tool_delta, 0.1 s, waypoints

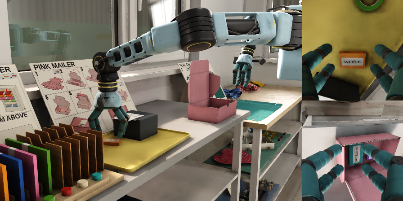R 405 199 1448, -26 91 -32, -48 -41 -78, 31, tips 19 -23 131, 19 24 132, -19 23 131, -19 -23 131. L -133 291 982, 0 100 0, -99 0 15, 63, tips 18 41 131, 19 -39 131, -19 -39 131, -19 38 131. Base. Camera 344, 0 19 98, 100 0 0

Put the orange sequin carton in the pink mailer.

R500499500501499500499t500499500i500500500r500500500 L499500517500500499506t500502500i500495500m500495500r500505500 B500500500
